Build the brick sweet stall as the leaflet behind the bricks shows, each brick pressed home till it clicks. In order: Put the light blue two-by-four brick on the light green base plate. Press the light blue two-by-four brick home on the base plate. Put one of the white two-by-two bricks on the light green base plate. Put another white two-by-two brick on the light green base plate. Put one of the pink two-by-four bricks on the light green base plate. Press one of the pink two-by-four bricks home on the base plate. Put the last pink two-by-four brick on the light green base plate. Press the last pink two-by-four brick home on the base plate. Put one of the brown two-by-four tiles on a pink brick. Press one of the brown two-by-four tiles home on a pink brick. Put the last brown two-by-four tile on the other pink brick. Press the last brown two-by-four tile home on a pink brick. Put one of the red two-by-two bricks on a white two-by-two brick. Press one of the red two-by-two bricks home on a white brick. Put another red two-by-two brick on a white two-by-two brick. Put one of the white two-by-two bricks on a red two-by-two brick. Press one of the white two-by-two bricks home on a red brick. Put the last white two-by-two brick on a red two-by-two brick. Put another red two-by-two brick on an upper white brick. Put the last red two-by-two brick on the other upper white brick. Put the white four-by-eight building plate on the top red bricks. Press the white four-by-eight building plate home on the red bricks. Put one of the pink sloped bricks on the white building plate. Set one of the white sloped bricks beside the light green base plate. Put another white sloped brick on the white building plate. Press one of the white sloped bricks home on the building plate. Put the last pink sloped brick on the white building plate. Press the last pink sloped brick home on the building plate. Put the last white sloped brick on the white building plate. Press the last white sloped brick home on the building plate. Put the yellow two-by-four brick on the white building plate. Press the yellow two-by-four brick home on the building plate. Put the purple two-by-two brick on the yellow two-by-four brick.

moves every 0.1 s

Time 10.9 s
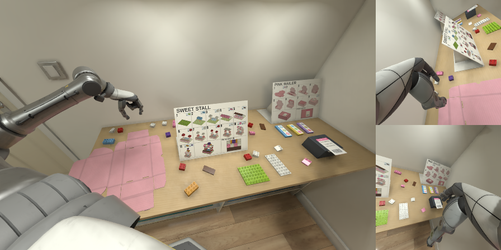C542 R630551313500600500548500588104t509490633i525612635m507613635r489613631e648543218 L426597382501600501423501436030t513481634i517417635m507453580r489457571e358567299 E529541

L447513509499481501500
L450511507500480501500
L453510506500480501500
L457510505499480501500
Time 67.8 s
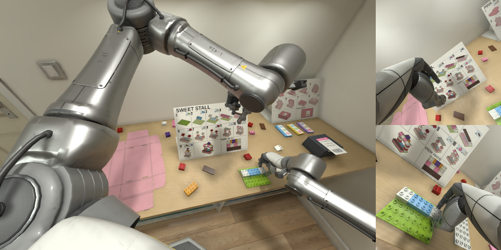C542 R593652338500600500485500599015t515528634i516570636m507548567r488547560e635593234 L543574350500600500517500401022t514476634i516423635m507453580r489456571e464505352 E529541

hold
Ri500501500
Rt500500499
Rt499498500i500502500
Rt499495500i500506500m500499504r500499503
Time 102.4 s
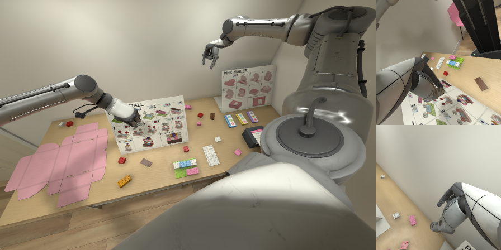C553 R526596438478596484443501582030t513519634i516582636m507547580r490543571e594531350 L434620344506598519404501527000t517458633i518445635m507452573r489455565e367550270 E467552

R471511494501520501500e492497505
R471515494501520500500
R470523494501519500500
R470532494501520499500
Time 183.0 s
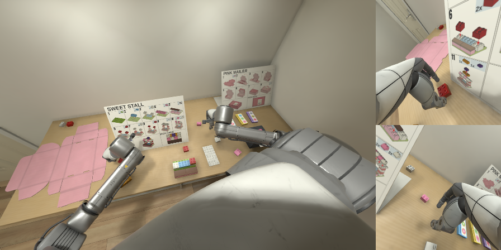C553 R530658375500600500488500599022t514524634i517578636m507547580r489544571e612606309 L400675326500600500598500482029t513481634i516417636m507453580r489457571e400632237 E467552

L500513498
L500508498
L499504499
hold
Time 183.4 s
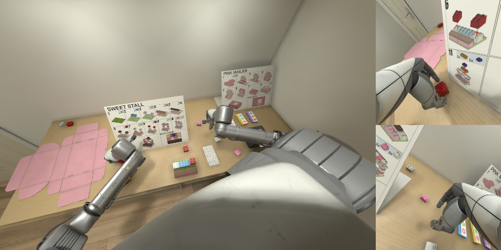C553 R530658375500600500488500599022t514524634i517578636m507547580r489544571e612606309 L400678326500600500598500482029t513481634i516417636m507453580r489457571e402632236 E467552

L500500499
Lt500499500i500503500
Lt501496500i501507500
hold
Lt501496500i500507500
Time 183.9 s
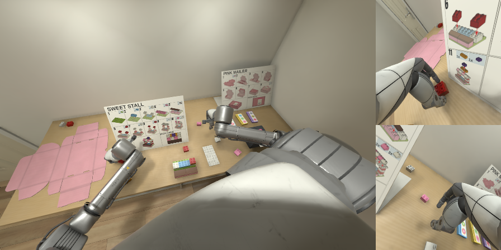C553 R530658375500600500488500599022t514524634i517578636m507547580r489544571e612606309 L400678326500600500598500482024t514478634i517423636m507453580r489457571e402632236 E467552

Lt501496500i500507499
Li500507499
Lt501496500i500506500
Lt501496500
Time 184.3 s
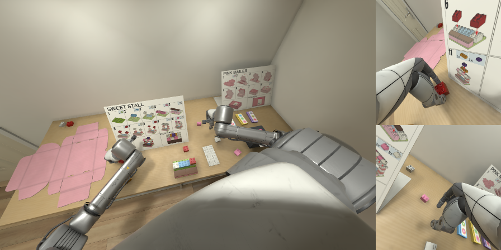C553 R530658375500600500488500599022t514524634i517578636m507547580r489544571e612606309 L400678326500600500598500482018t514475634i517429635m507453580r489457571e402632236 E467552

Lt500494499i500505499m500500499
Lt501483496i502515495m500500497r500499498
Lt502473491i504525489m500500496r500500497
Lt503471491i505527489r500500497
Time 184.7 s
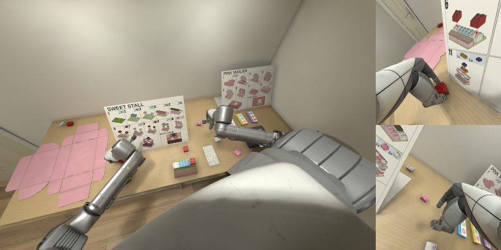C553 R530658375500600500488500599022t514524634i517578636m507547580r489544571e612606309 L400678326500600500598500482015t515473634i516431635m507453578r489456570e402632236 E467552

Lt503470490i505528488m500500497r500500497
Lt503470490m500500497r500500497
Lt503470490i500528488m500500497r500500497
Lt503471491i496528488m500500497r500499497
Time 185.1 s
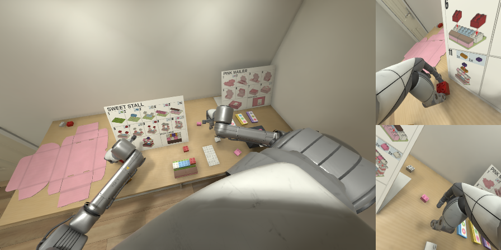C553 R530658375500600500488500599022t514524634i517578636m507547580r489544571e612606309 L400678326500600500598500482013t515472634i527432635m507453575r489457566e402632236 E467552

Lt504471490m500500497r500499497
L500498499t505471490m500500497r500499497
L500490499
L502481499500501500500t504470490i505528489m500500497r500499498e494496504
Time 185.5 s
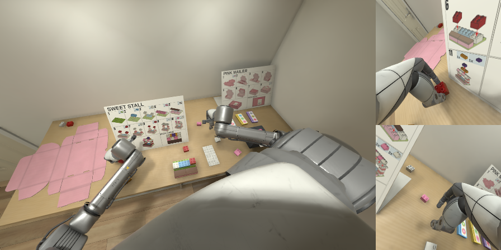C553 R530658375500600500488500599022t514524634i517578636m507547580r489544571e612606309 L400677326500600500598500482014t515472634i516431635m507453571r489455562e401632236 E467552

Re500498503 L510473497500504500500e493496503
L520470496500509500500t505470490m500499498r500499499
L533478495500514500500t504470490r500499499
L542488495500518500500
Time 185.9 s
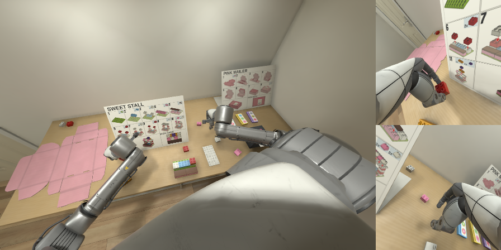C553 R530658375500600500488500599022t514524634i517578636m507547580r489544571e612606309 L408666325500600500596501471014t515472634i519431635m507452568r489454561e400631236 E467552

L546496494500520499500e503502498
L546499494500520499500e502501499
L546500493500520499500e503501501
L546500494500520499500
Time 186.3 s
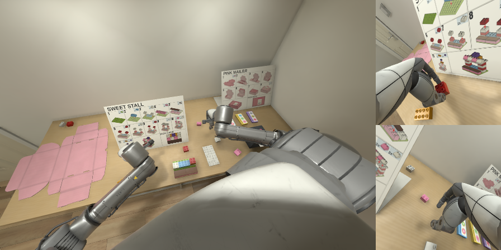C553 R530658375500600500488500599022t514524634i517578636m507547580r489544571e612606309 L427666323500600500584500445014t515472634i519431635m507452568r489454560e401632236 E467552

L546499494500520499500
L546499494500520499500
L546499493499520499500e506500508
L546499494500520499500e506499510
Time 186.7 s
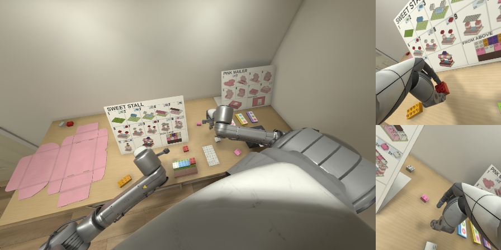C553 R530658375500600500488500599022t514524634i517578636m507547580r489544571e612606309 L446665321500600500565500424014t515472634i519431635m507452568r489454560e404633238 E467552

L546500494500520499500e507499511
L546500494500519499500e508499512
L545499494500519499500
L543499494500519499500
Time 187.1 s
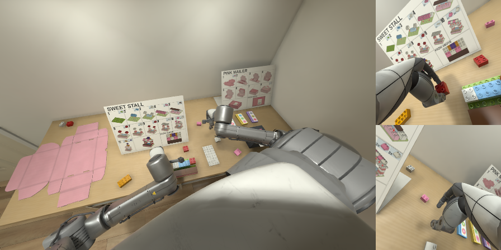C553 R530658375500600500488500599022t514524634i517578636m507547580r489544571e612606309 L465665319500600500541500409014t515472634i519431635m507452568r489454560e407633242 E467552

L537499494500517500500
L531500495500513499500
L521504497500509499500
L511507498500505499500
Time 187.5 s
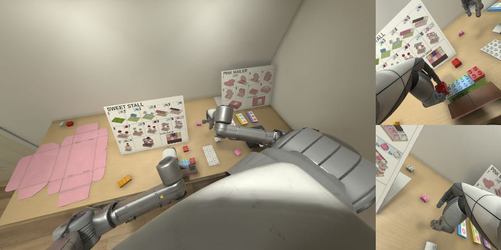C553 R530658375500600500488500599022t514524634i517578636m507547580r489544571e612606309 L478666317500600500522500403014t515472634i519431635m507452568r489454560e410633245 E467552

L504506498e499498502
hold
hold
hold
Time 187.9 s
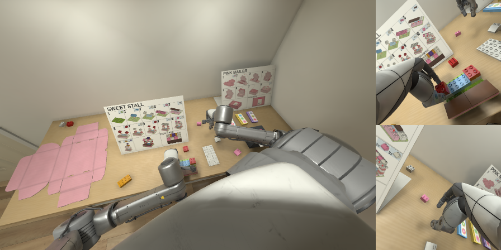C553 R530658375500600500488500599022t514524634i517578636m507547580r489544571e612606309 L479668317500600500521499402014t515472634i519431635m507452568r489454560e410632246 E467552

L499500500500497500500
L499502501501494501500
L500505500501494501500
L500506499
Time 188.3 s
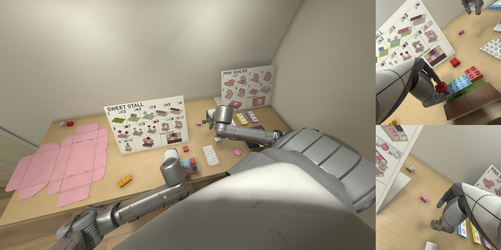C553 R530658375500600500488500599022t514524634i517578636m507547580r489544571e612606309 L479669318500600500527500404014t515472634i519431635m507452568r489454560e413633245 E467552

L499505499t507470490i503529488
L499502499t507470490
L500501499t507470490
L501500499t507470490i505528489m500499500
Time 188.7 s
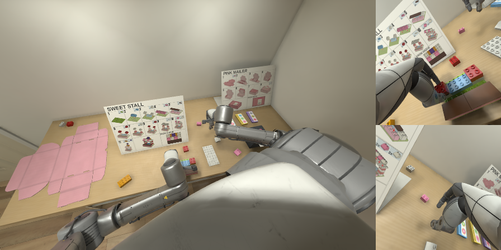C553 R530658375500600500488500599022t514524634i517578636m507547580r489544571e612606309 L479671318500600500527500404014t515472634i516431635m507452568r489454560e413634245 E467552

L501499500t507470490
L500499501t507470490
L498499500t507470490
L497500499t507470490
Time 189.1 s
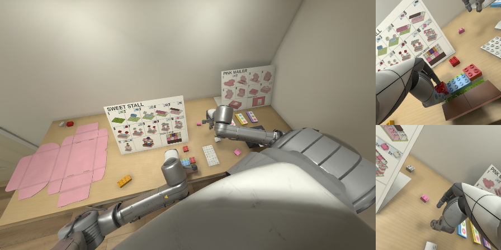C553 R530658375500600500488500599022t514524634i517578636m507547580r489544571e612606309 L479671318499600500527500404015t515472634i517431635m507451568r489454560e413634245 E467552

L497500497t507471490
L499499496t507471490
L501499496
L503500497
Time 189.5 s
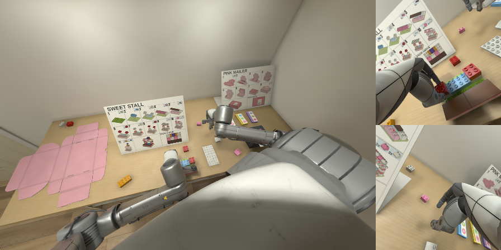C553 R530658375500600500488500599022t514524634i517578636m507547580r489544571e612606309 L479671317500600500527500404015t515472634i517431635m507451568r489454560e413634244 E467552

L503500499
L502500501
L500500501
L498500500
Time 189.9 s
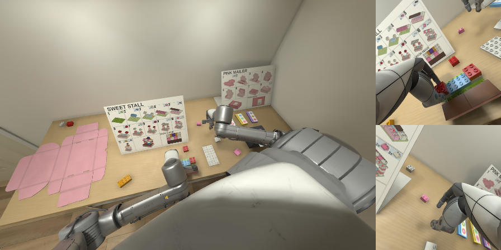C553 R530658376500600500488500599022t514524634i517578636m507547580r489544571e612606309 L480671318499600500527500404015t515472634i517431635m507451568r489454560e414634245 E467552

L497501499
L498503499
L499505498
L499506498
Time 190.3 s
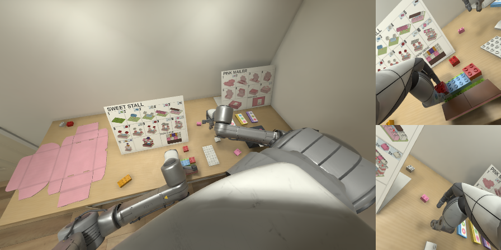C553 R530658376500600500488500599022t514524634i517578636m507547580r489544571e612606310 L479671318500600500527501404015t515472634i517431635m507451568r489454560e413634245 E467552

L498506498
hold
L499501498
L500499499
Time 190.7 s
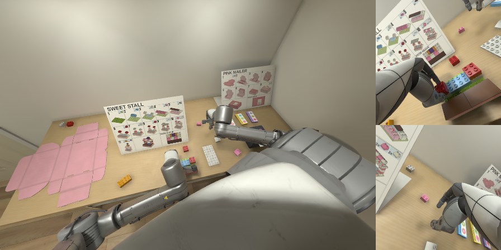C553 R529658376500600500488500599022t514524634i517578636m507547580r489544571e612606310 L479672318500600500527500404015t515472634i517431635m507451568r489454560e413634244 E467552

hold
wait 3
L500501499
L500502499
L500504499
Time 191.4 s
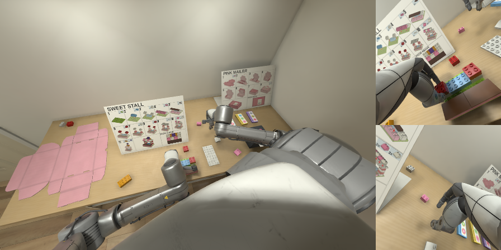C553 R530658376500600500488500599022t514524634i517578636m507547580r489544571e612606310 L479672318500600500527501404015t515472634i517431635m507451568r489454560e413634244 E467552

hold
hold
L500503499
L501503499
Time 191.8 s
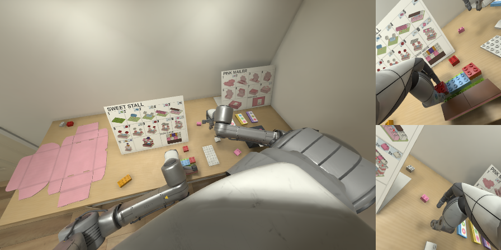C553 R530658376500600500488500599022t514524634i517578636m507547580r489544571e612606310 L479672318500600500527500404015t515472634i517431635m507451568r489454560e413634244 E467552

L499503498
L497503498e495498501
L498501499
L500499499
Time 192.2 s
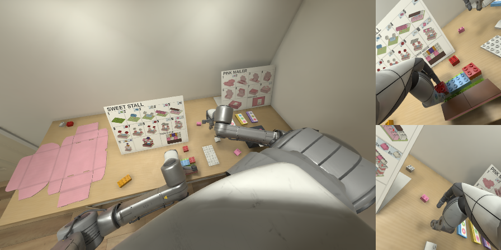C553 R529658376500600500488500599022t514524634i517578636m507547580r489544571e612606310 L479672318500600500527500404015t515472634i517431635m507451568r489454560e412634245 E467552

L500498499
hold
L500499499
hold
Lt504478494i503523492
Lt502492499i501508498
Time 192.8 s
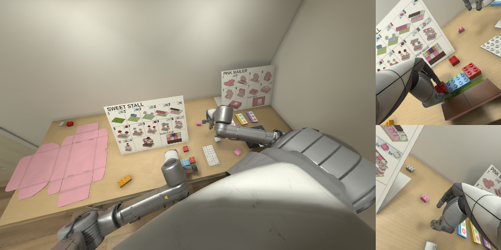C553 R530658375500600500488500599022t514524634i517578636m507547580r489544571e612606309 L479672318499600500527500404015t515472634i516431635m507451568r489454560e413634245 E467552

Lt500501500i501500500
Li501499500
Li500499500
Lt500500499i500499500
Lt500502500i500498500
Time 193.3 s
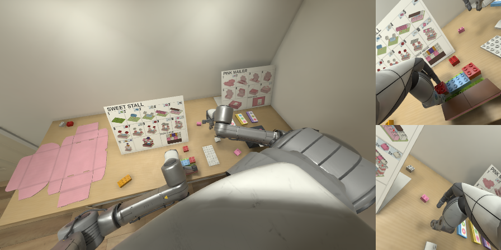C553 R530658375500600500488500599022t514524634i517578636m507547580r489544571e612606309 L479672318500600500527500404019t514474634i517428636m507451568r489454560e413634245 E467552

Lt499504500i500494500m500501503r500501503
Lm500502507r500502506
Lt500501500i500497500m500502508r500503507
R500497499t499498500i499502500 L500498499t500499500m500501508r500502507
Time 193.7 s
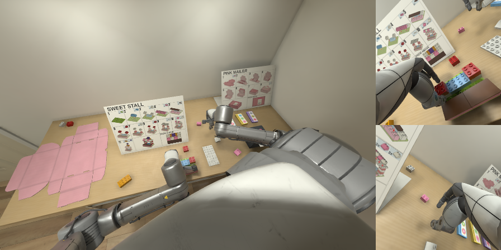C553 R530658375500600500488500599022t514524634i517578636m507547580r489544571e612606309 L479672318500600500527500404023t514477634i517423636m507453575r489457567e413634245 E467552

R499490498t499495500i499505500 L500490499i499500500m500500505
R498485498 L498482499m500500504r500500503
R494493495500497499500i500503500 L487480496500498500500t500499500
R489507494501494499500 L474483493500496500500r500500501
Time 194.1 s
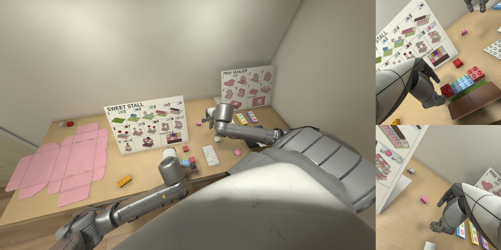C553 R528656374501600500485501599029t513519634i516582636m507547580r489544571e612605310 L476665317500600500529500404022t514476634i516422636m507454580r489457570e412633245 E467552

R487521500501489499500 L459488489500493500500e474496485
R489528509500485499500 L449493487500492500500e467495479
R493525518500482499500 L444496486500491500500e465494473
R495518523501481499500 L443497486500491500500e467493471
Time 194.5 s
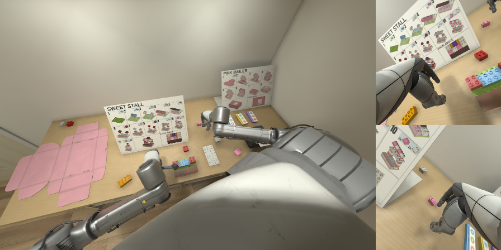C553 R524666380503600500464501593029t513519634i516582636m507547580r489544571e610605313 L455662313500600500540500408021t514476634i516422636m507454580r489457571e400631236 E467552

R497511527501480500500 L443496485500490500500e468490470
R498508528500481500500 L444496485500490501500e469488471
R499506528500481500500 L444496485500491501500e471486471
R499505529501481500500 L443496486500491501500e472485470
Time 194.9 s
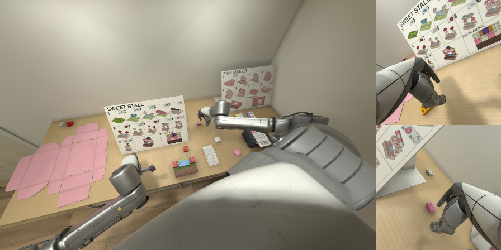C553 R523670391504600501440501580029t513519634i516582636m507547580r489544571e609598323 L432661307500600500551500414021t514476634i516422636m507454580r489457571e386627223 E467552

R498503529501481500500 L443495486500490500500e473484470
R497502529501481500500 L443495485500490500500e475482470
R495500528501481500500 L445496485500491500500e476481471
R493499527501481501500 L447496486500492501500e479480473
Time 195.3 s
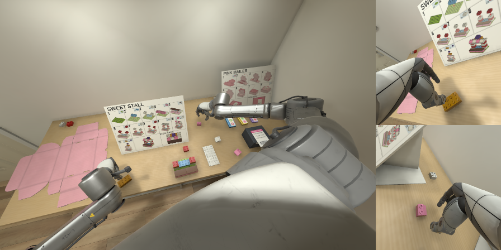C553 R522671403503600503420501560029t513519634i516583636m507547580r489544571e605588334 L409659302500600500562500422021t514476634i516422636m507454580r489457571e376619210 E467552

R489497525500481500500 L453497488500492501500e483482477
R486495524501481500500 L460497490500493501500
R480492522501481500500 L469498492500495500500
R474489519501482500500 L477498493500496500500
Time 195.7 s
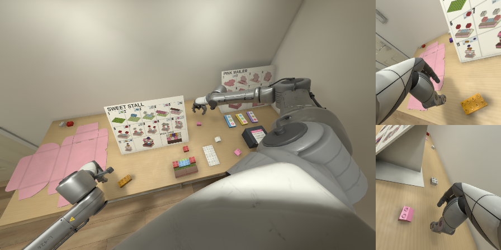C553 R515670414502600505407500537029t513519634i516583636m507547580r489544571e594577348 L394659298500600500569500428021t514476634i516422636m507454580r489457571e370613201 E467552

R464484513501482499500 L487498495
R456481507500482499500
R451478503500484500500
R449479499500486500500
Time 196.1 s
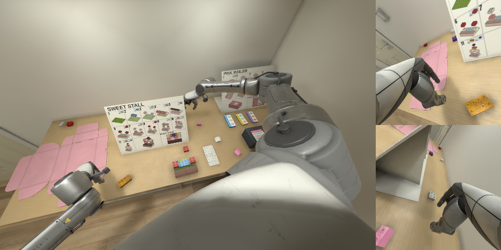C553 R497663417501600506401500514029t513519634i516583636m507547580r489544571e581576356 L392658297500600500570500429021t514476634i516422636m507454580r489457571e369612199 E467552

R449483497500486500500
R451490497499487500500
R460502498498488500500
R470512498497489500500
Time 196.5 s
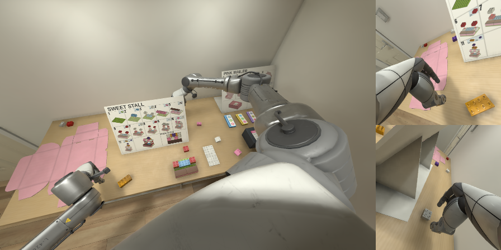C553 R479661417500600504400500495029t513519634i516583636m507547580r489544571e565580360 L392658297500600500570500429021t514476634i516422636m507454580r489457571e369612200 E467552

R483518498496492500500
R492517498497495500500e471509502
R499511499e483505501
Re492503500
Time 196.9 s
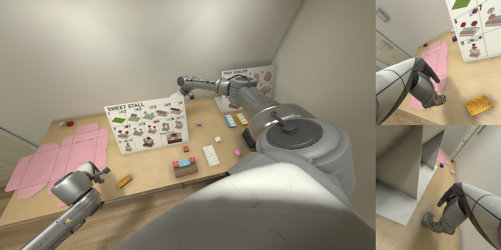C553 R475667416500600500401500489029t513519634i516583636m507547580r489544571e554584361 L392658297500600500570500429021t514476634i516422636m507454580r489457571e370612199 E467552

hold
hold
hold
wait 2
R501498500
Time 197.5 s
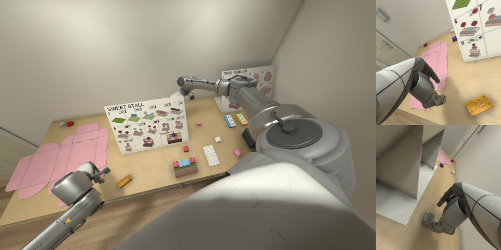C553 R475667416500600500401500489029t513519634i516583636m507547580r489544571e554584361 L392659297500600500570500429021t514476634i516422636m507454580r489457571e369612199 E467552

hold
hold
hold
R500505498500500499500
R500511498
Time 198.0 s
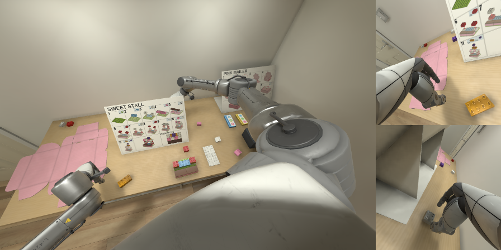C553 R476669416500600500401500489029t513519634i516583636m507547580r489544571e553584361 L392658297500600500570500429021t514476634i516422636m507454580r489457571e369612199 E467552

R500517497
R500519498
R500518498500500500500
R500513499
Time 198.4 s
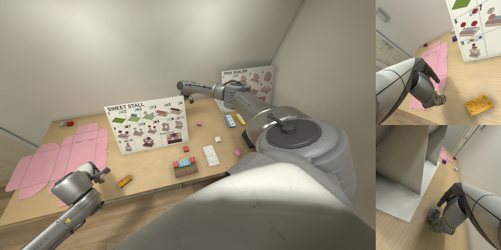C553 R476676416500600500401500489029t513519634i516583636m507547580r489544571e549589359 L392659297500600500570500429021t514476634i516422636m507454580r489457571e369612199 E467552

R500507499
R501504499
hold
hold
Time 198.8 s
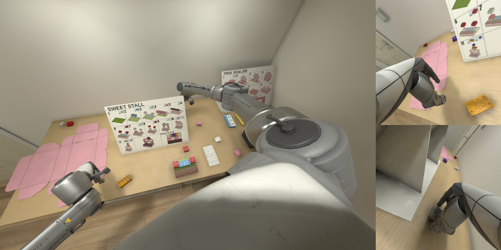C553 R476678416501600500401501489029t513519634i516583636m507547580r489544571e547591359 L392659297500600500570500429021t514476634i516422636m507454580r489457571e369612199 E467552

hold
Rt501504500i500496500
Rt501506500i500494500
hold
Rt501504500i500494500
Rt501503500i500494500
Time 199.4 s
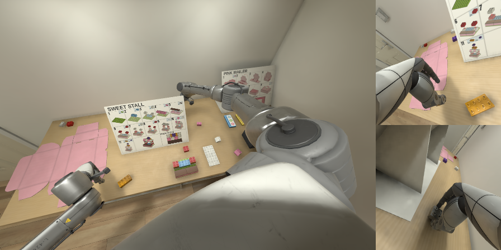C553 R476678416501600500401501489021t514525634i517577636m507547580r489544571e547590359 L392659297500600500570500429021t514476634i516422636m507454580r489457571e369612199 E467552

Ri500494500
Rt501503500i500494499
Rt501503500i500494499
Rt500505499i500494498
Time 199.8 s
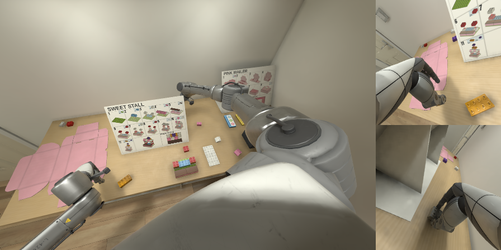C553 R476678416501600500401501489016t515526634i517572635m507547580r489544571e547590359 L392659297500600500570500429021t514476634i516422636m507454580r489457571e369612199 E467552

Rt501516496i502484495m500500497r500500497
Rt502527492i504474491
Rt503529490i505472489m500500496r500500497
Rt503529490m500500497r500500497
